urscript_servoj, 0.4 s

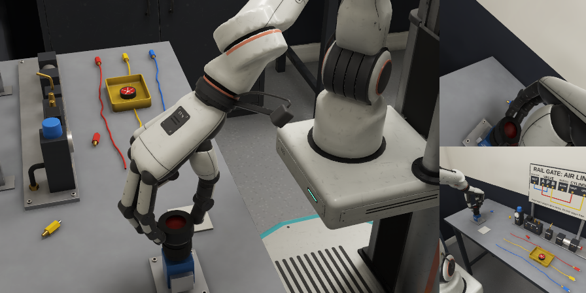R joints -38 -2 113 -39 44 35, 521 312 130, 0 1 -100, 99 16 0, 46, tips 21 34 176, 34 101 178, 9 100 178, -15 61 80, -31 59 72. Torso joints 361. Camera 677 1017 786, -25 -77 -59, -95 30 0
servoj([-0.6711, -0.0280, 1.9771, -0.6781, 0.7686, 0.6129])
rq_move(170)
set_thumb([0.021, 0.034, 0.176])
set_index([0.034, 0.101, 0.178])
set_middle([0.009, 0.100, 0.178])
set_ring([-0.015, 0.061, 0.080])
set_little([-0.031, 0.059, 0.072])
set_torso([0.361])

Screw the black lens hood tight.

servoj([-0.8172, 0.1333, 1.7905, -1.0715, 1.3213, 1.2078])
rq_move(198)
set_thumb([0.022, 0.053, 0.172])
set_index([0.032, 0.090, 0.176])
set_middle([0.008, 0.089, 0.175])
set_ring([-0.015, 0.061, 0.079])
set_little([-0.030, 0.059, 0.072])
